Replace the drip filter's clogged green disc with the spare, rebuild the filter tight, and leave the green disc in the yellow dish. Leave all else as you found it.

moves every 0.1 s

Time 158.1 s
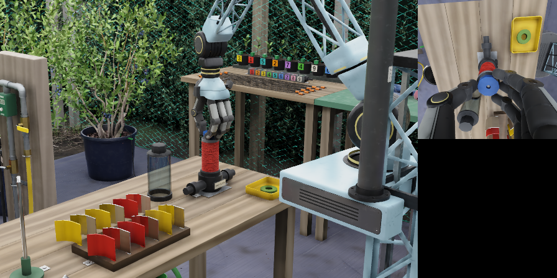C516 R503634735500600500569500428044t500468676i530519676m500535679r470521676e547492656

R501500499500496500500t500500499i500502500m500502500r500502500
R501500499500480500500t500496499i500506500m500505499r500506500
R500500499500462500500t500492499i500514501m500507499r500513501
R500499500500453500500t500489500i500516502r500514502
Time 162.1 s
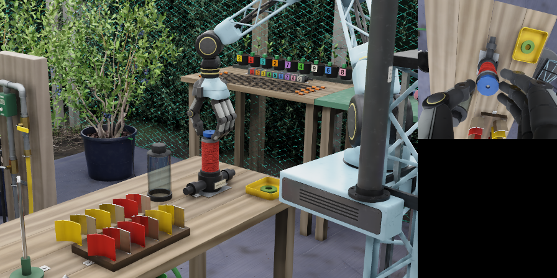C516 R503634734500600500589500454047t500464676i530533678m500533678r470533678e600507710

Rt500502500i500499500m500499500r500499500
Rt500504499i500501500m500498499r500500499
Rt500508497i500500499m500495498r500500499
R499500500t500510497i500497499m500493498r500497499
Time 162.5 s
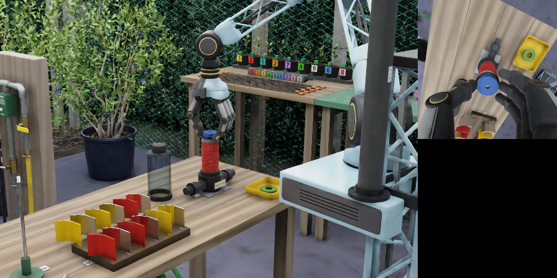C516 R503634734500600500593500463042t500467676i530530678m500533678r470530677e601508711

R499500500500502500500t500512497i500494499m500490498r500494499
R499500500500518500500
R500499500500536500500m500489498
R501499501500547500500t500511497i500497500m500488498r500497500
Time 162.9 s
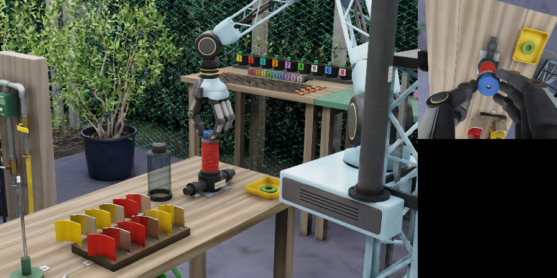C516 R502634735500600500581500441041t500470675i530525677m500533678r470524677e598505709

R501500500500549500500m500487497
R502500500501550500500
R502499500501550500500
R502499500500549500500
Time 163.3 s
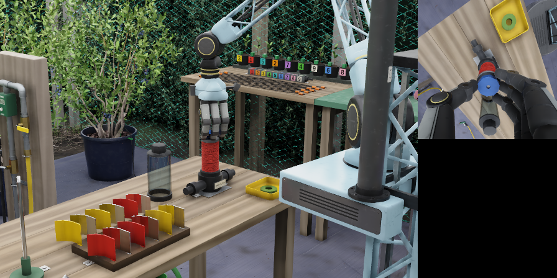C516 R503634735500600500522500402040t500469675i530523677m500533678r470522677e591499700

R502500500500549500500
R502499499500549500500e487491483
R501499499501549499500
R502500499500549499500
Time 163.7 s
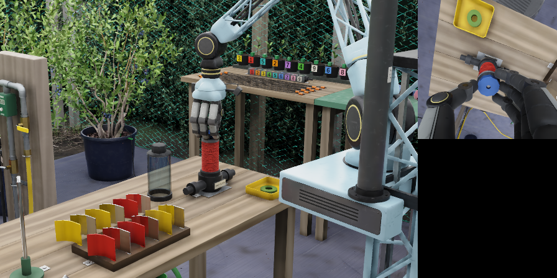C516 R503634735500600500453500412040t500470675i530523677m500533678r470522677e586495693

R501500498500550499500
R501499498501550500500
R501499498501549500500
R501499498500549500500
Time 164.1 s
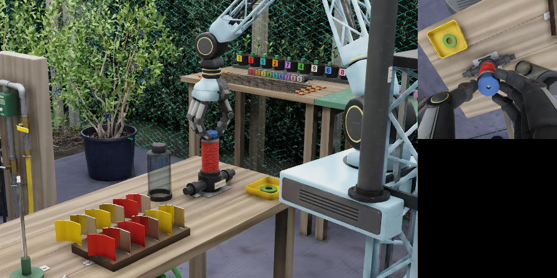C516 R504634735500600500406500465040t500470675i530523677m500533678r470522677e579492686

R500500498500549499500
R500500498500549499500
R499499498500549500500
R499499498500549500500
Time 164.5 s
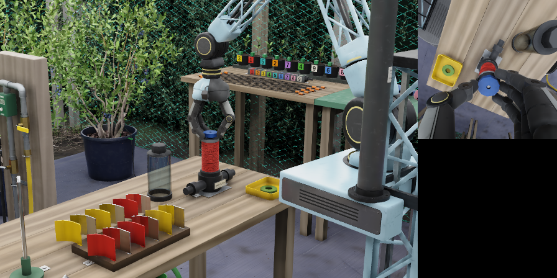C516 R504634734500600500406500535040t500470675i530523677m500533678r470522677e574490680

R499500498500549499500e489498489
R499500499500549499500
R499499499500548500500
R499499499500547500500
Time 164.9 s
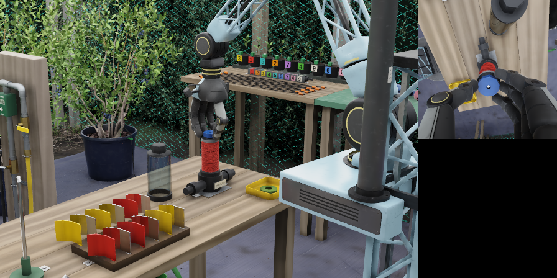C516 R504634734500600500452500588040t500470675i530523677m500533678r470522677e569490675

R499500499500547499500
R498500500500547499500t500511497i500499500m500485497r500499500
R498499500500548500500
R499499500500548500500
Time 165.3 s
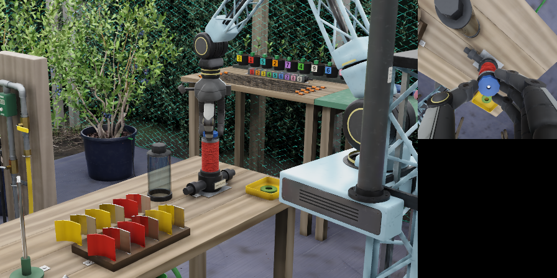C516 R503634734500600500518500598040t500470675i530523677m500533679r470522677e564489671

R499500500500547500500
R499500501500548499500
R499499501500549500500
R499500501500549500500
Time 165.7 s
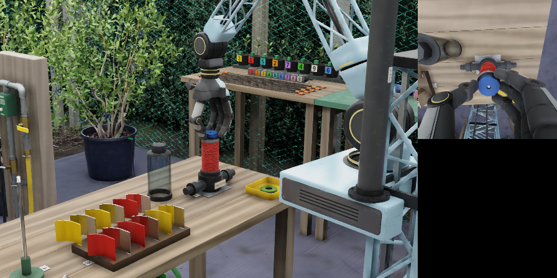C516 R503634734500600500577500563040t500471675i530522677m500534679r470521677e559490666

R500500501500549500500e490501492
R500500501500549500500
R500499501500549500500
R500499501500549500500
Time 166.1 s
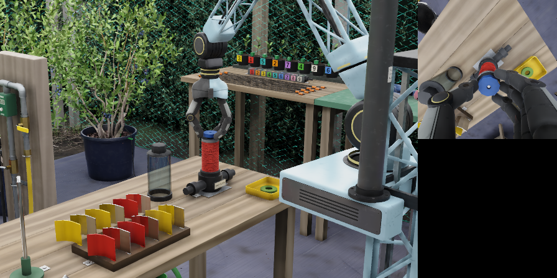C516 R502634734500600500600500497040t500471675i530522677m500533679r470521677e554490662

R500500501500550500500
R501500500500550500500
R501499500500545500500
R501499500500527500500
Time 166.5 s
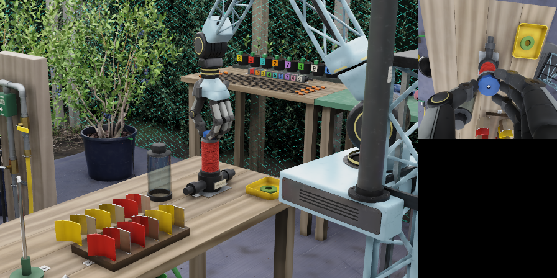C516 R503634735500600500575500433040t500470676i530522677m500533679r470521677e548492657

hold
R500499500500501500500
hold
hold
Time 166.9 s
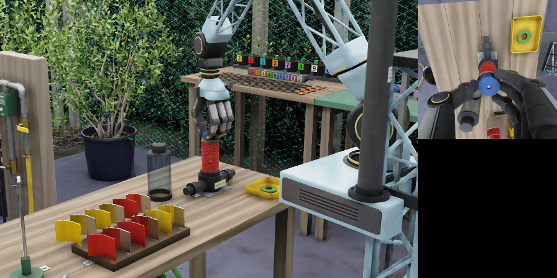C516 R503634735500600500569500427040t500470676i530522677m500533679r470521677e547492657

hold
hold
R500499499
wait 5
Rt500505499m500492499
Rt500501500m500499500
Rt500499500i500501500m500501500r500501500
R501499499
Rt500499500i500502500m500501500r500502500
R501499499500496500500i500502500m500501500r500502500
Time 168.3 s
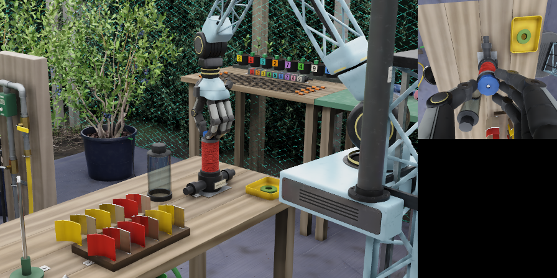C516 R503634734500600500569500427044t500468676i530523677m500535679r470522677e547492656

R500500499500480500500t500496499i500506500m500505499r500506500
R500500499500462500500t500491499i500512501m500507499r500513501
R501500499500452500500t500489499i500513501r500513501
R501500500500451500500t500493500m500503500r500510501
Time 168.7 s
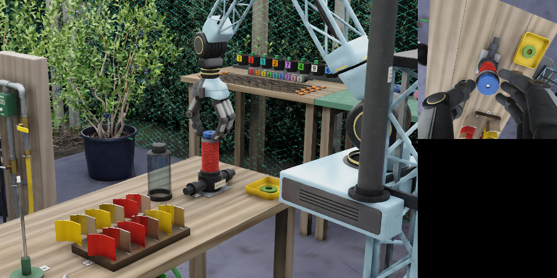C516 R503634734500600500594500465057t500461675i530533677m500541678r470533677e551491659

R500500500500451500500t500498501m500499500r500506501
R500500500500451501500m500498500
R500499499500451501500t500501500
R501499499500451500500t500501500m500498500e516498514
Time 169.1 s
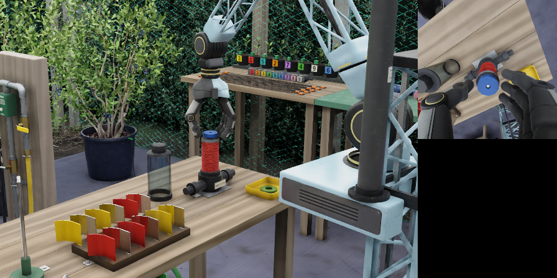C516 R503634734500600500594500535058t500459676i530537678m500540678r470538678e557490664

R500500500500451500500
R500500501499451500500
R500500500499452500500
R501500499500452500500
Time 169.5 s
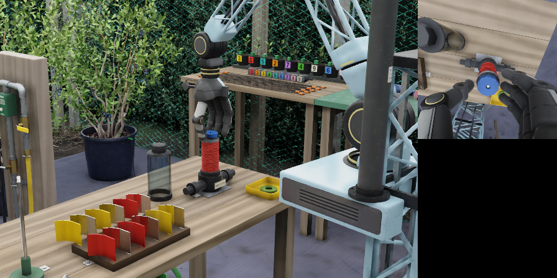C516 R503634734500600500548500588057t500459676i530538678m500539678r470538678e562490669

R501500500500453501500
R501500500500453501500
R501500501500453500500
R500500500500452500500
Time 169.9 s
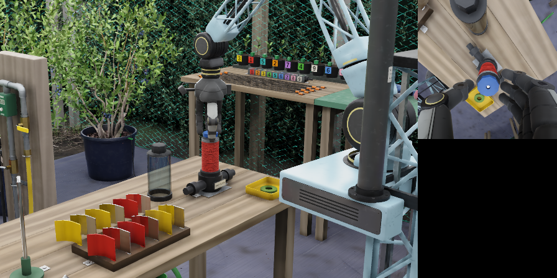C516 R503634734500600500481500598057t500459676i530538678m500539678r470538678e567489673

R500500500499451500500
R501500500499451500500
R501500501500451500500
R501500500500451500500
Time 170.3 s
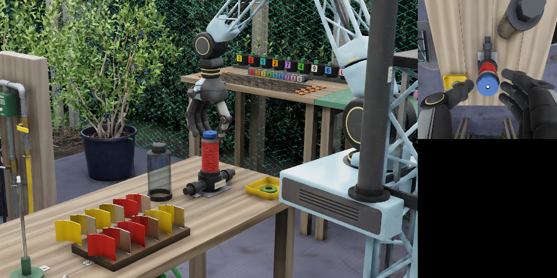C516 R503634734500600500421500562057t500459676i530538678m500539678r470538678e572490678

R500500500500451500500
R500500501499451500500
R500500500499451500500e515504516
R500500500500451500500
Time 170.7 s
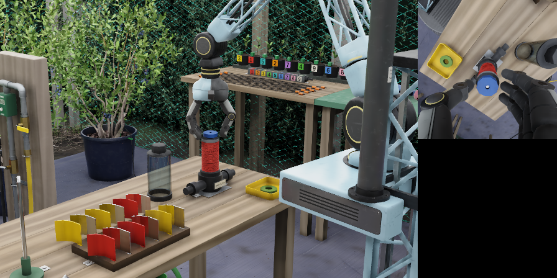C516 R503634734500600500400500495057t500459676i530538678m500539678r470538678e577491684

R501500500500451500500
R500500500500451500500
R500500501499451501500
R500500501499451501500
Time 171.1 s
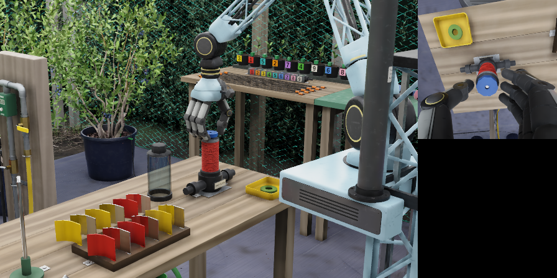C516 R503634734500600500428500430057t500459676i530538678m500539678r470538678e582494690

R500500500500451500500
R499500500500451500500
R499501499500451500500e516511520
R500501500500451500500
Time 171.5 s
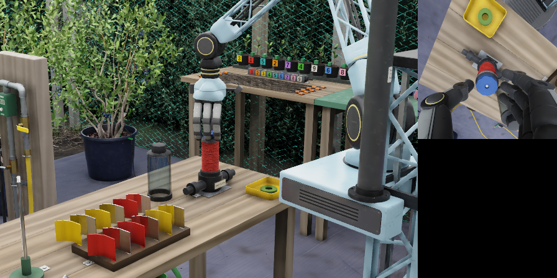C516 R503634734500600500483500401057t500459676i530538678m500539678r470538678e589497697

R500500500500451500500
R499499500499451500500
R499500500499451500500t500501500m500498500r500499500
R500501500500451501500t500505500i500496501m500495500r500495500
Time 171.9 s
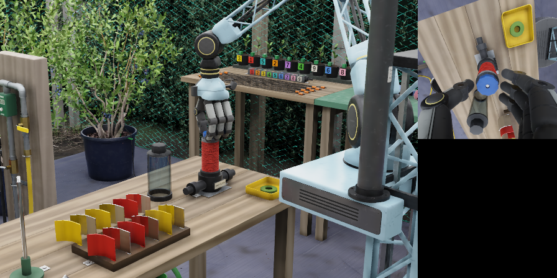C516 R503634734500600500559500419056t500459676i530538678m500538678r470538678e595502705

R500501499500451501500t500508500i500493501m500492500r500492500
R500500499500459500500t500511500i500490500m500489500r500489500
R500500500500477500500t500502500i500499500m500499500r500499500
Rt500503499i500500499m500498499r500500499
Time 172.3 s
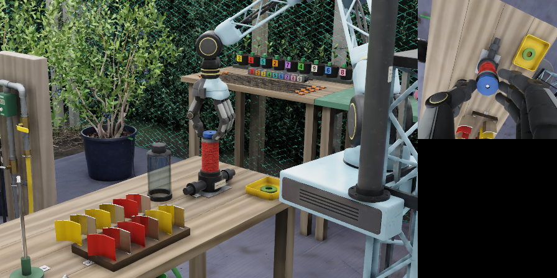C516 R503634734500600500593500463043t500466676i530530678m500533679r470529678e600507711

Rt500507498i500499499m500496498r500499499
R499500500t500511497i500496499m500493498r500496499
Rt500510497i500496499r500496499
R499499501500508500500t500511497i500494499m500490498r500494499
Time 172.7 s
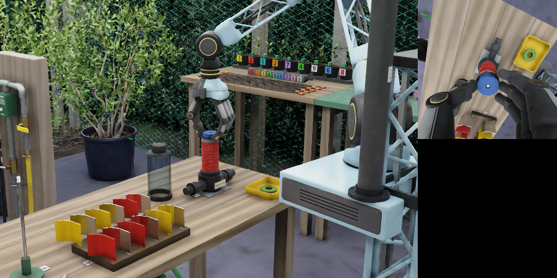C516 R503634734500600500593500463042t500469675i530529677m500533678r470528677e600508711

R500499501500526500500m500489498
R500499501500542500500
R501499500500548500500t500510498i500497500m500487498r500498500
R501499500500549500500r500498500e487486482
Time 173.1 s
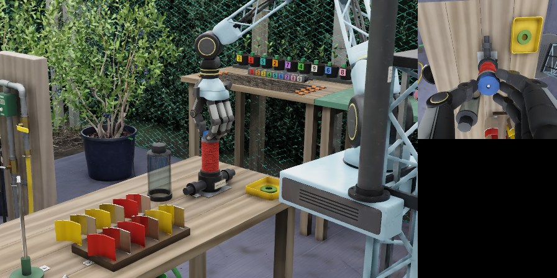C516 R503634735500600500564500423041t500470675i530524677m500533678r470524677e596503705

R502499500500550500500t500511497
R502500500500550500500
R502500500501549499500
R502500499501549499500
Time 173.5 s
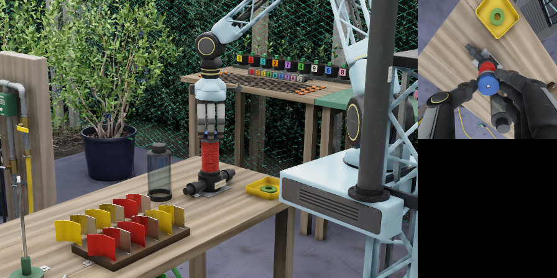C516 R503634735500600500497500400041t500469676i530523677m500533679r470523677e589498698

R502500499500549499500
R502500499500549500500
R502500498500549500500
R502499498501549499500t500512497i500499500m500486497r500499500
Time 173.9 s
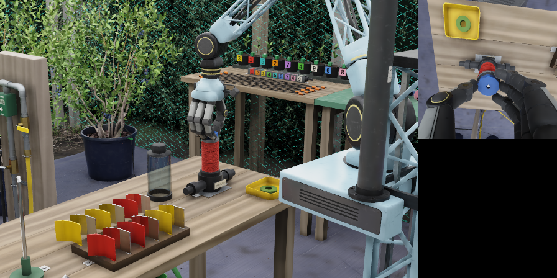C516 R503634735500600500432500427041t500469676i530523677m500533679r470522677e583494691

R501500498500549499500
R501500497500550499500
R501499497500550500500
R500500497500549499500e489496487
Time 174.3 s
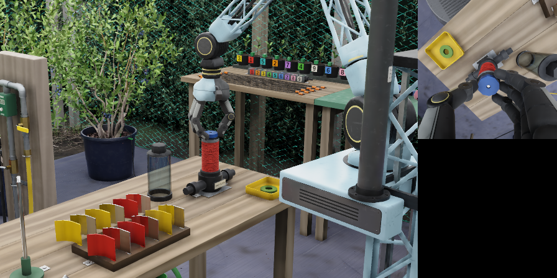C516 R504634735500600500401500490040t500470676i530522677m500533679r470522676e577491684

R500500497500549499500
R499500497500549499500
R499500497500549499500
R499500498500549499500
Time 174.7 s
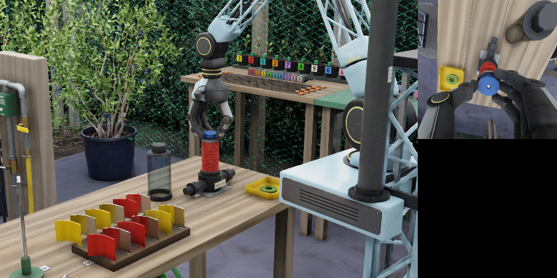C516 R504634734500600500418500558040t500470676i530522677m500533679r470522676e572490679

R498500498500548500500
R498500498500547500500
R498500498500547500500
R498500499500547499500
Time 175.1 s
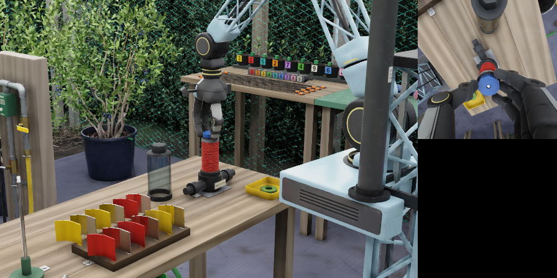C516 R504635734499600500474500597040t500470676i530522677m500533679r470522676e567489673

R498499499500547499500
R498500499499547500500
R498500500500547500500
R498500500500548500500
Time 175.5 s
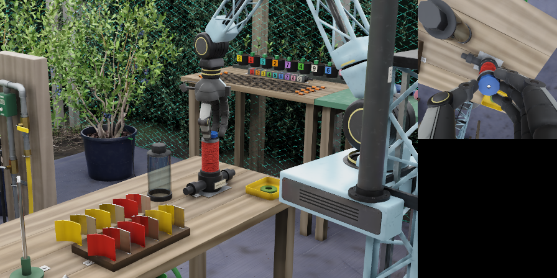C516 R503635734500600500541500591040t500470676i530522677m500534679r470522676e562489669

R498500500500549500500e490501492
R499499501500549500500
R499499501500549500500
R499500501500549500500
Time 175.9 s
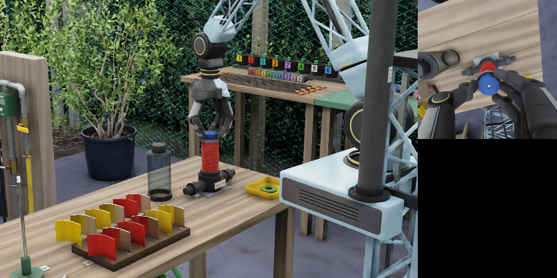C516 R503635734500600500591500542040t500471676i530522677m500534679r470522676e557490665

R500500501500549500500
R500499501500549500500
R500499501500549500500
R501499501500549500500
